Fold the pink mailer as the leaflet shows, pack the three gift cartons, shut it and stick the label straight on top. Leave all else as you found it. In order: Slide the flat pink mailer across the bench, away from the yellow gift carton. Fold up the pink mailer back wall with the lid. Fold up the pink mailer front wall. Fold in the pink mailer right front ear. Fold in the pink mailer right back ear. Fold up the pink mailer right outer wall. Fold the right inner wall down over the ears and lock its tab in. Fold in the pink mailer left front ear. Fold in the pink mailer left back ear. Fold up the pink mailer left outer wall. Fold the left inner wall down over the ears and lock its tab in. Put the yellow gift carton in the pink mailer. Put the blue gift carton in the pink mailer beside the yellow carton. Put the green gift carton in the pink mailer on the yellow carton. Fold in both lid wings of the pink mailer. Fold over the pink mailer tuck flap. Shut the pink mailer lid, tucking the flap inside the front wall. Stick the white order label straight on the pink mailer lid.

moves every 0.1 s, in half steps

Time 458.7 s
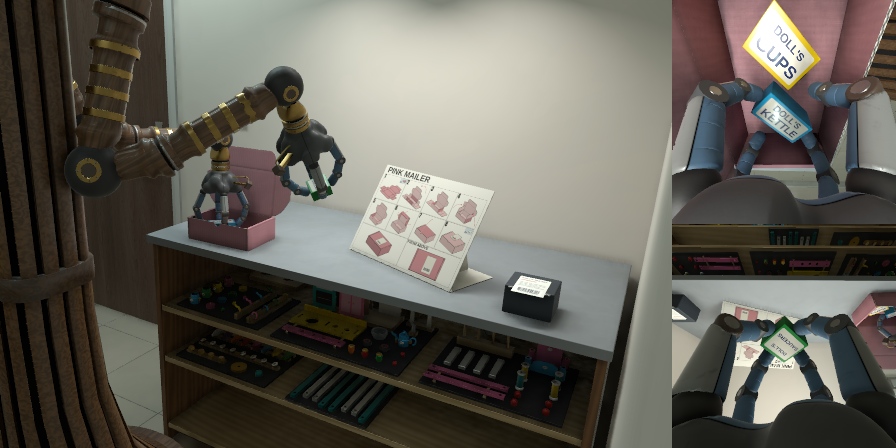C517 R492583599526584547468462587045t500469679i532500678m500533678r467500678e382565538 L413646721500600500530500405098t500559679i553500678m500441679r447500678e328561661

R445536596489500504500 L497440499505500497500r495500500
R438538604489498504500 L495422498511500494500i504500500r496500501
R439538601491498505500 L473422492515512494500
R441538601491500505500 L438440482516536496500r498500500
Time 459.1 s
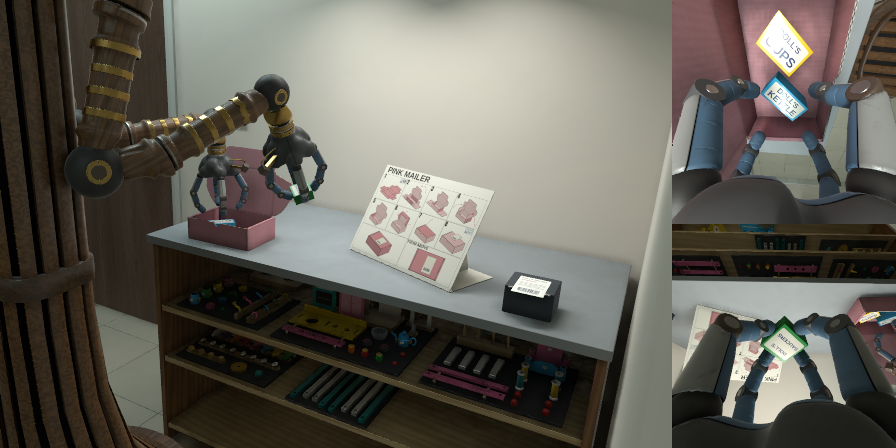C517 R481592621523589540469468589045t500469679i532500678m500533678r467500678e384565537 L410630721504600507527505404098t500559679i558500679m500441679r442500679e323564655

R440538599489498506500 L409464475515554499500
R443534597489498506500t499509496m499488495r512501495 L394482473513562502500
R446534593491498505500 L391494475513564507500
R446536593491498505500 L391498475514564508500
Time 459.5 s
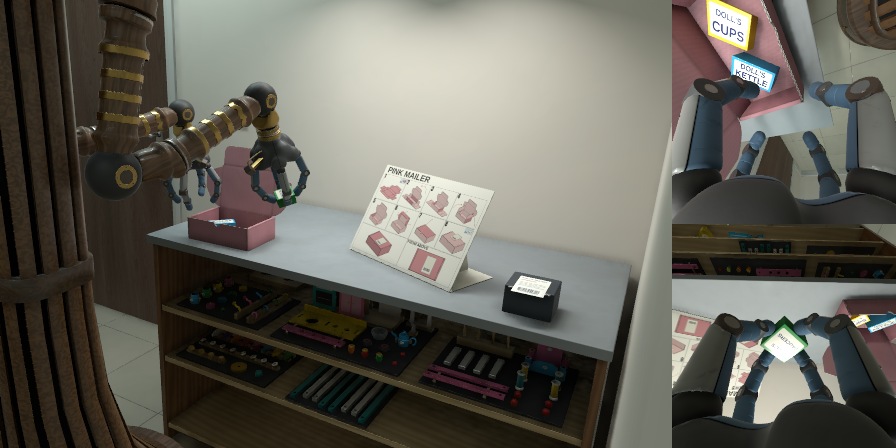C517 R468601643519593533469474592045t500469679i532500678m500533678r467500678e391568544 L389625716509599514482516403098t500559679i559500679m500441679r441500679e308570635

R446536593491500505500 L392498473514564508500
R447536595491500505500 L389498472515566510500e445502407
R445536596492498507500 L384498472516566512500e437496414
R443536600490498507500 L380496472517568511500
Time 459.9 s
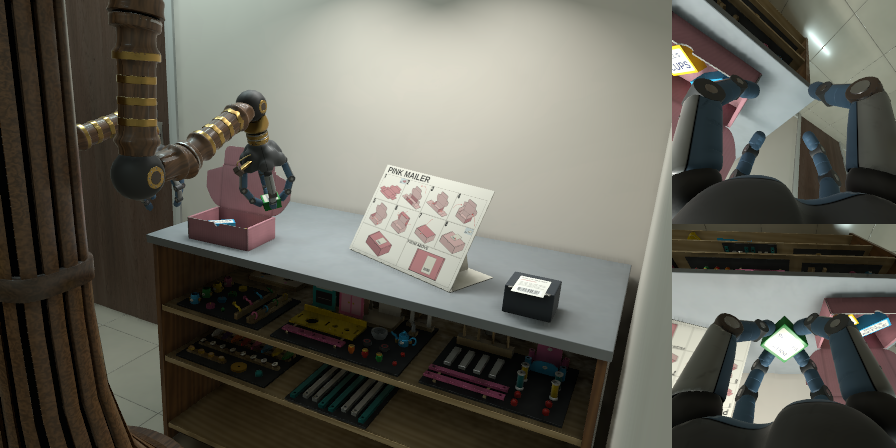C517 R457610664515596526470480593045t500469679i532500678m500533679r467501678e400571558 L365624711512597520437523426098t500559679i559500679m500441679r441500679e295570614

R441538601489498506500 L378496473518568513500
R442538602489498506500 L380498472518568515500
R444538601491498505500 L389496472517564514500
R444538601492498507500 L431498483509538509500
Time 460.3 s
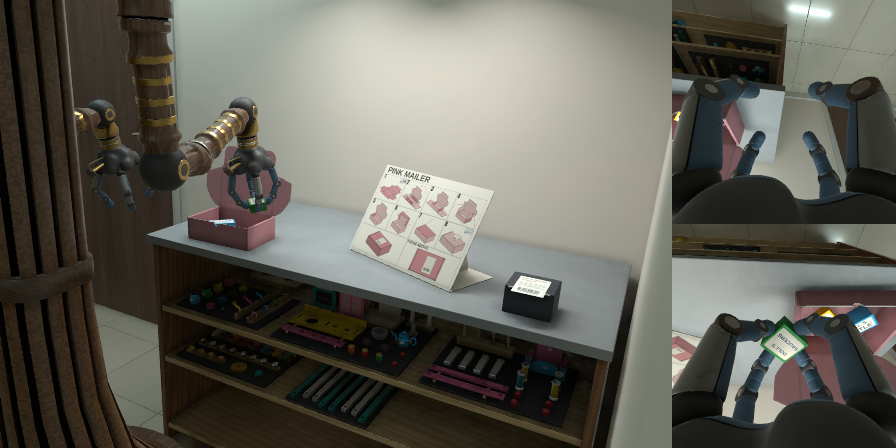C517 R444619688511598517470487594045t500469679i532500678m500533679r467501678e408570577 L339623706516595526407523471098t500559679i559500679m500441679r441500679e281565595

R444540601492498507500 L477500495505512504500
R446540602490498507500
R449536594492500507500
R469520556496500505500
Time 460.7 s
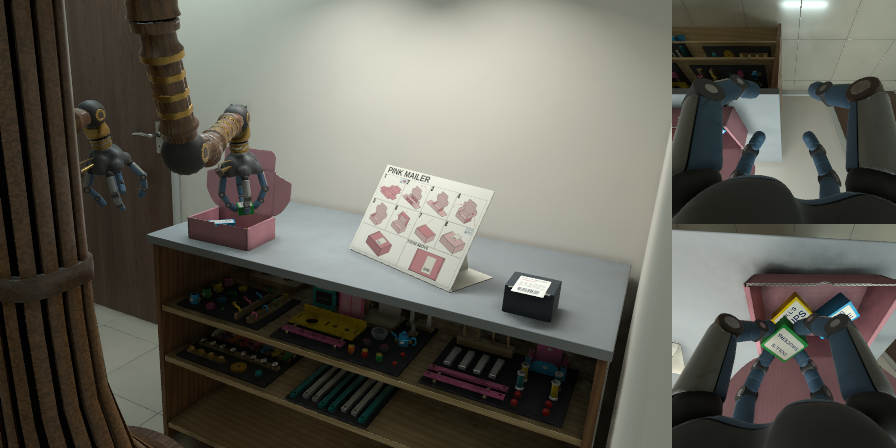C517 R432628710507599509470494595045t500469679i532500678m500533679r467501678e414565601 L336623706515595527405522477098t500559679i559500679m500441679r441500679e280565593

R487504514
hold
hold
hold
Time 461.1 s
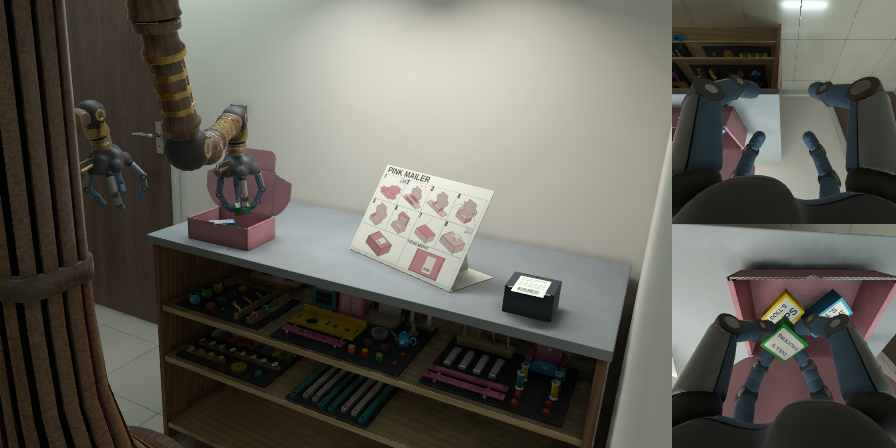C517 R431629712506599508469494595045t500469679i532500678m500533679r467501678e414564603 L336623705515595527405522477098t500559679i559500679m500441679r441500679e280565593

hold
R504500500 L502500499
R504502500 L504500498
hold
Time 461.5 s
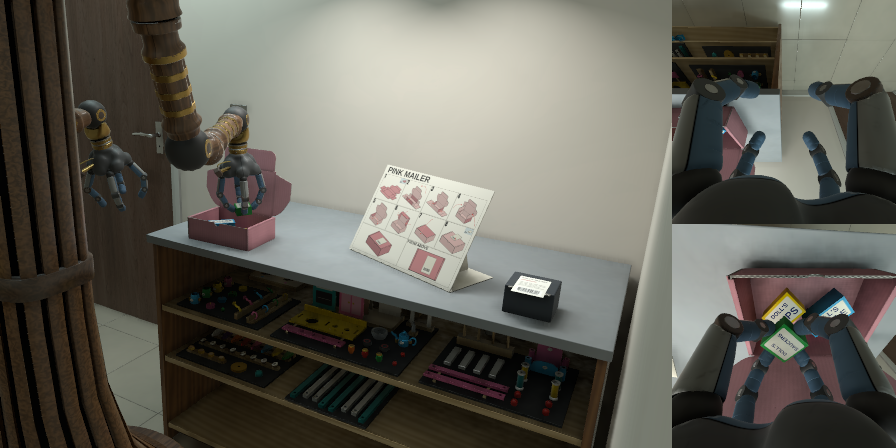C517 R431629712505599509469493595045t500469679i532500678m500533679r467501678e414564603 L337624705515595527405522476098t500559679i559500679m500441679r441500679e280565593

R501498497
L501498497
hold
R501506497498500501500
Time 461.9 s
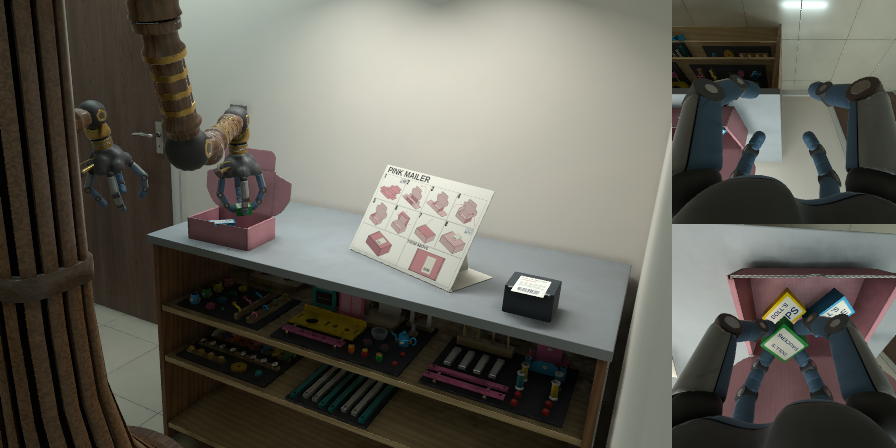C517 R431629712505599509469493595045t500469679i532500678m500533679r467501678e414564603 L337624705515595527405522477098t500559679i559500679m500441679r441500679e280565593

R500532500489502506500
R499552503484502509500
R501556502489500506500
R502550499497500504500
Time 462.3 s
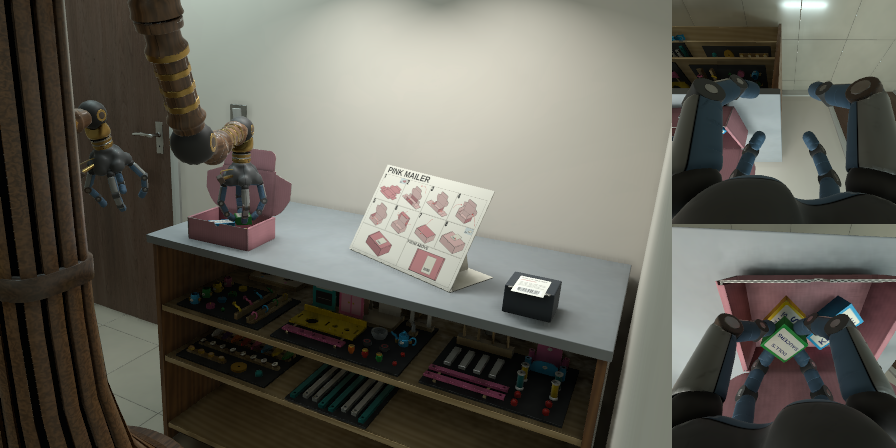C517 R431639713501600500470500595045t500469679i532500678m500533679r467501678e416561609 L337624706515595527405522477098t500559679i559500679m500441679r441500679e280565593

R500534496
R498518496
R498506496500500500500t499508496i491499496m500488495
R501504497
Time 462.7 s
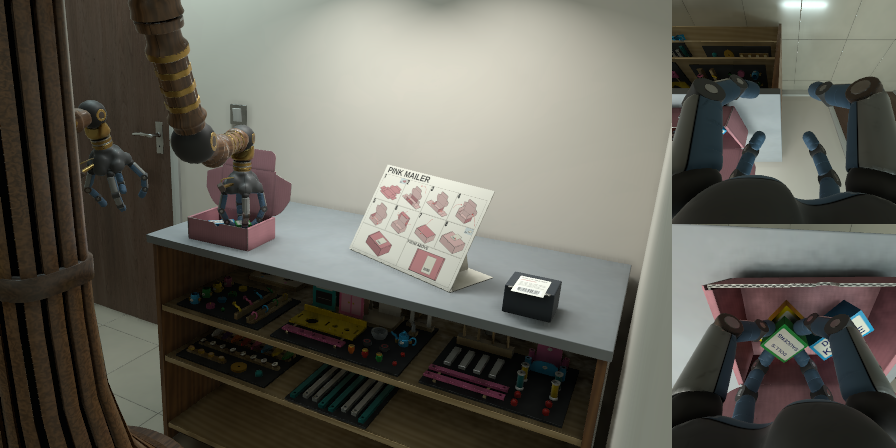C517 R431644712500600500470500596045t500469679i532500678m500533678r467501678e417561610 L337623705515595527405522477098t500559679i559500679m500441679r441500679e280565593

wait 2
Rt499506498i494500498m500492497r508501497
Rt500501500i499500500m500498500r502500500
Rt500499500i501500500m500501500r499500500
Rt500499500i501500500m500502500r498500500
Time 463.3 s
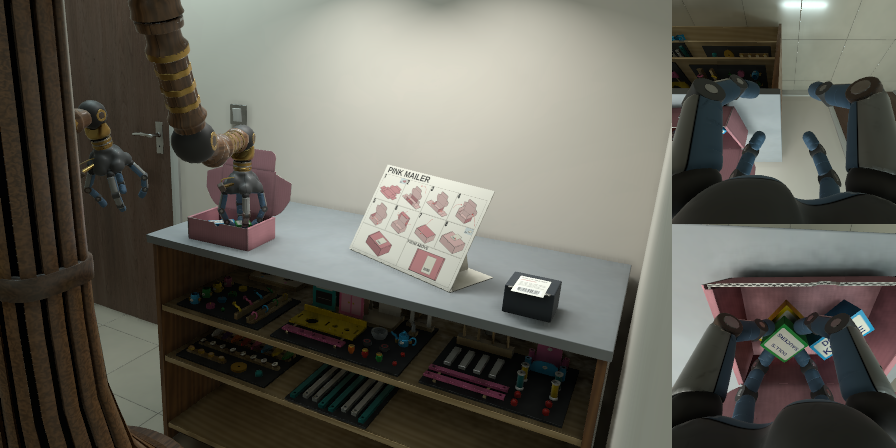C517 R431644713500600500471500596047t500468679i533500678m501534679r467500679e417561610 L337624705515595527405522477098t500559679i559500679m500441679r441500679e280565593

Rt500498500i502500500m500502500r498500500
Rt500498500i502500500m500502500r497500500
Rt500492500i507500500m500507500r493500500
Rm500506500r494500500
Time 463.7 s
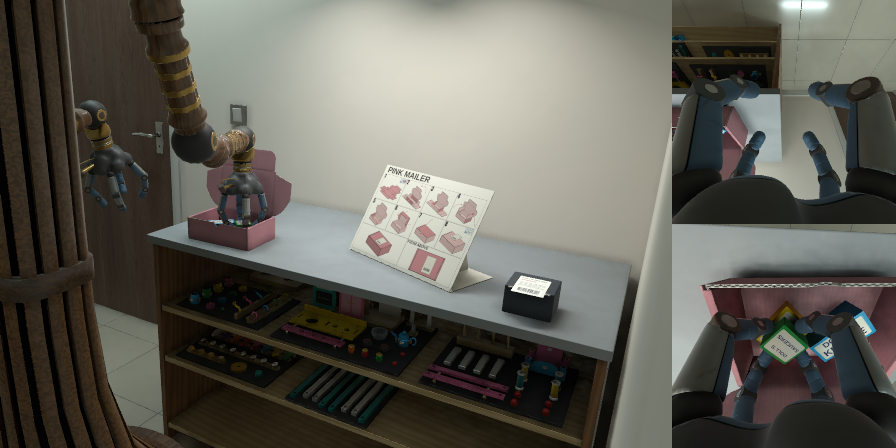C517 R431645713500600500470500596053t500465679i536500678m501537679r463501679e417561610 L337624705515595527405522477098t500559679i559500679m500441679r441500679e280565593

Rm499504500
R499498498
hold
hold
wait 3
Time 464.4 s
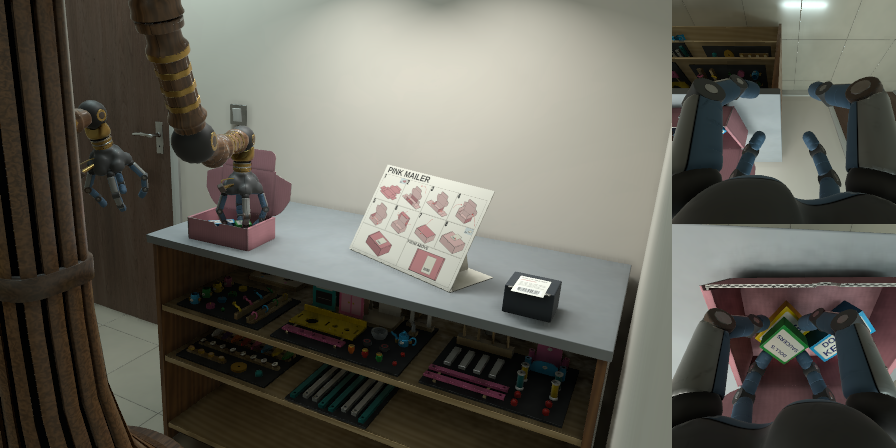C517 R431645713500600500470500596063t500459679i541500678m500541679r459500679e417561610 L337624705515595527405522477098t500559679i559500679m500441679r441500679e280565593

R498496496
hold
hold
hold
R501478497 L521478539497512506500t500496500i496500500m500504500r504500500
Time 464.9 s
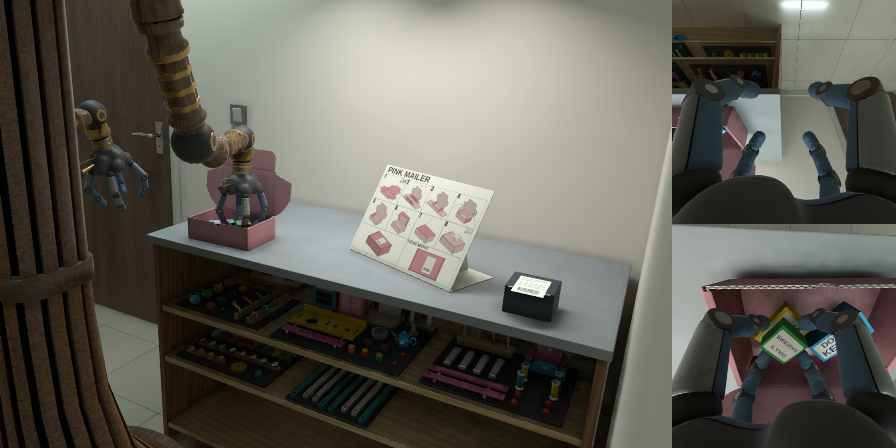C517 R431645712500600500470500596063t500459679i541500678m500541679r459501679e416561610 L337624705515595527405522477098t500559679i559500679m500441679r441500679e280565593

R501458497502500499500 L540458578494522510500t500491500i491500500m500510500r509500500
R503442496505500497500 L550450596492526511500t500488500i488500500m500512500r512500500
R505428493512498493500 L550450596493528513500t500488500i488500500m500512500r512500500
R523424480512490493500 L552450592493528513500t500488500i488500500m500512500r512500500
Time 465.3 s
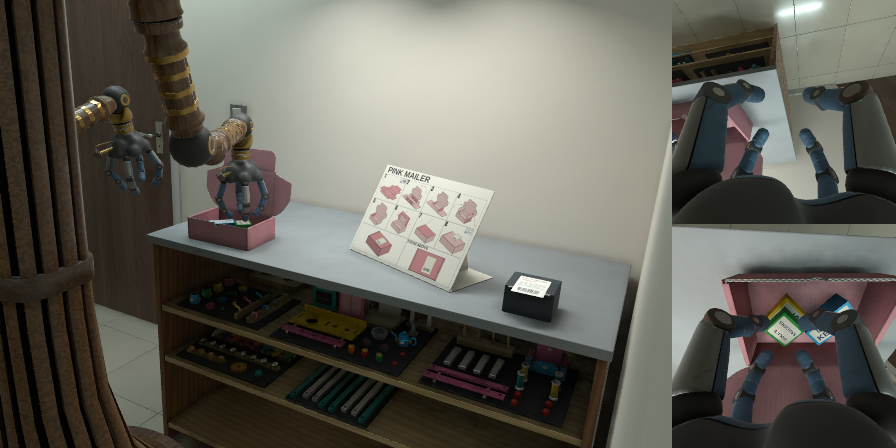C517 R432632712503600505470496595063t500459679i541500678m500541679r459500679e415563605 L347614725512597520401513495075t500547679i548500679m500452679r452500679e294571619

R558436459504478495500 L557456587492528511500t500499499i497500499m500503499r502500499
R586448444498468496500 L564462588492530511500t500499500i499500500m500501500r501500500
R603454437495462498500 L572470591492530511500t500497500i496500500m500503500r504500500
R612454446493460499500 L582480592491532509500t500497500i496500500m500504500r504500500
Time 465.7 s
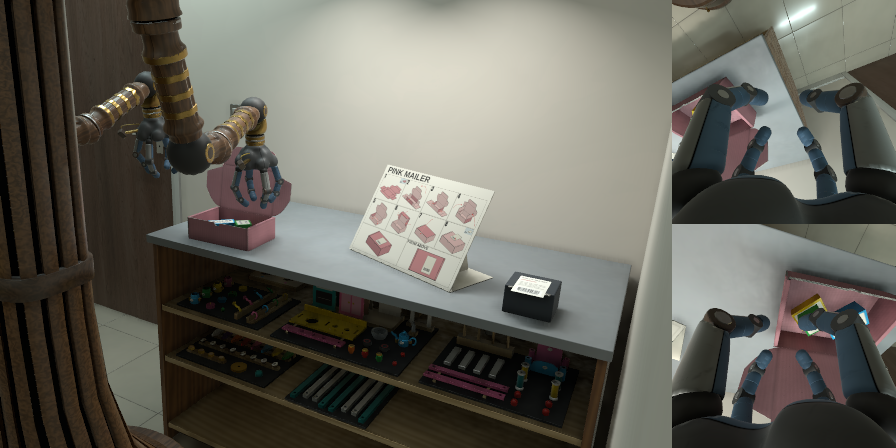C517 R448620702504600507449496586063t500459679i541500678m500541679r459501679e418566597 L361606745507599511402505517066t500542679i543500679m500457679r456500679e313568647

R616450471493462499500 L587490589491532509500t500500501i499500500m500501500r500500501
R615444501494466501500 L588494582491530509500t500499500i498500500m500502500r503500500
R604442532494474501500 L585496577492530507500t500497499i496500499m500504499r504500499
R594444551496480500500 L577498570493528504500t500497500i498500500m500502500r502500500
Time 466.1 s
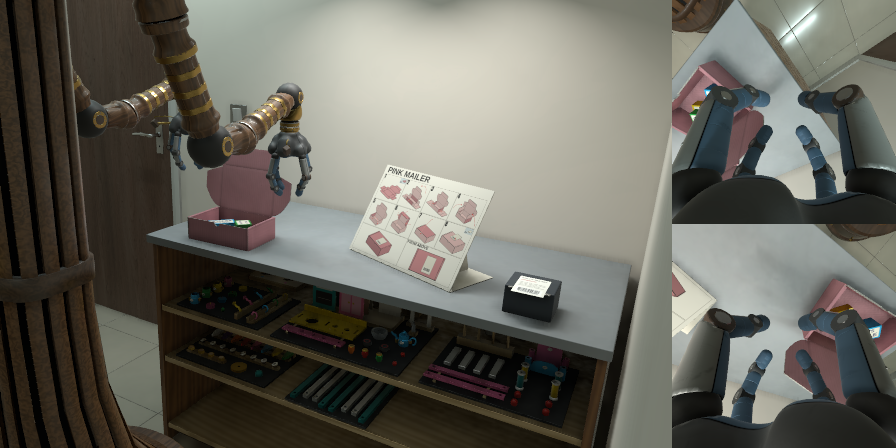C517 R473608701501600504429498570063t500459679i541500678m500541679r459501679e429561606 L381605763501600501408500540059t500540679i539500679m500461679r460500679e330555673

R593442561497480499500 L543498541496516502500t500498499i497500499m500503499r503500499
R584446561497478499500 L512498509t500495499i494500498m500507498r507500498
R532488551497470499500 Lt500501500i501500500m500499500r500500501
R479534537497466499500 Li502500501r498500501
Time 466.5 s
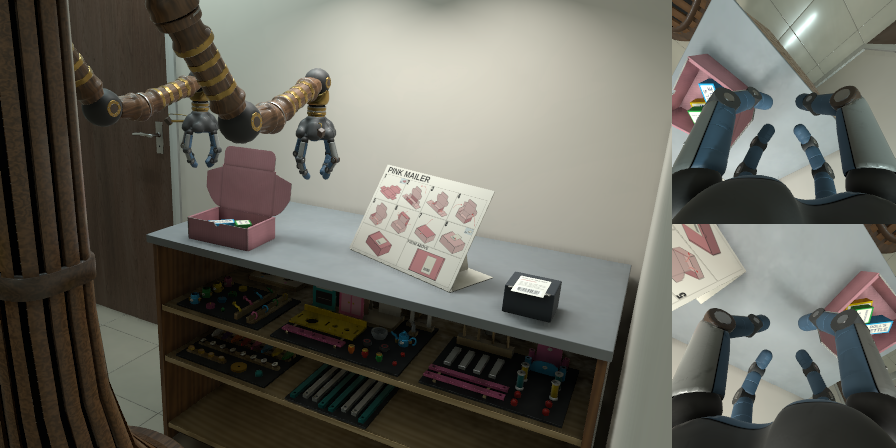C517 R489600715500600501417499556063t500459679i541500678m500541679r459500679e442548621 L387605769500600499412500547051t500536678i535500677m500466677r465500677e334550679

R469536519499476498500i500500501 Lt500503501
Lm500498501
hold
hold
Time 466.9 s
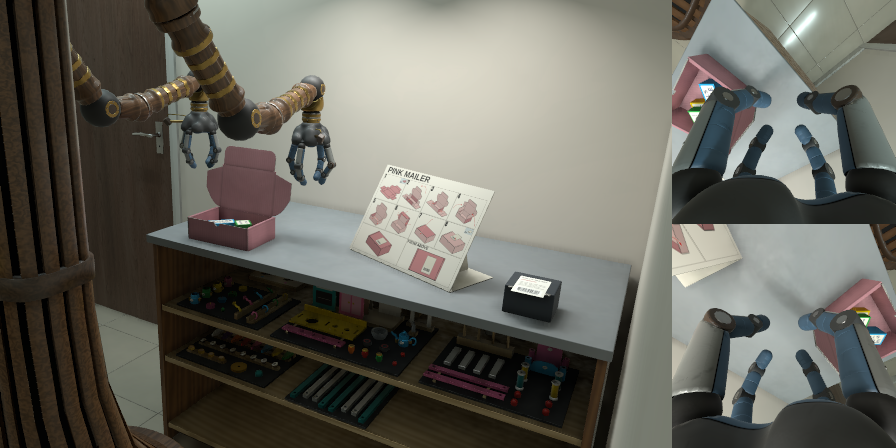C517 R485605717500600500411500547063t500459679i541500679m500541679r459500679e442548622 L386605769500600500412500547058t500539679i538500679m500461679r461500679e334550679

L499498498
hold
R495498498 L496498497
L495496496
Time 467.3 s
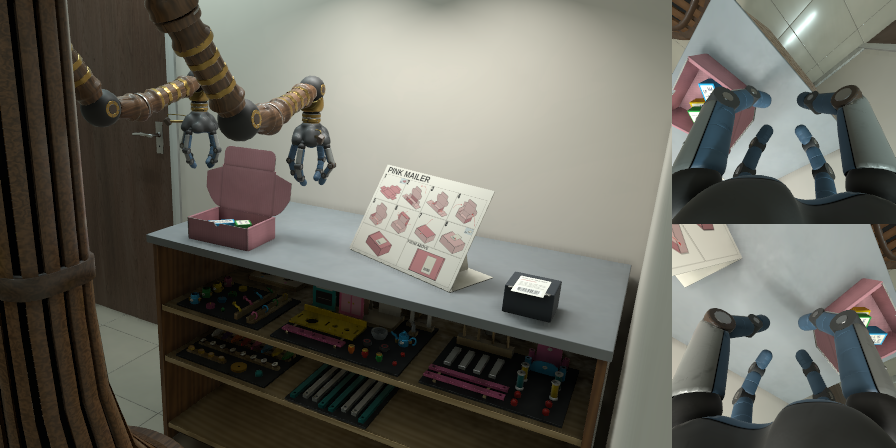C517 R485605717500600500412500547063t500459679i541500679m500541679r459500679e442548622 L386605769500600500412500547058t500539679i538500679m500461679r461500679e334551679

L496496497
hold
hold
hold
R474502512t500501500i497500499m500498500r502500500 L524502485
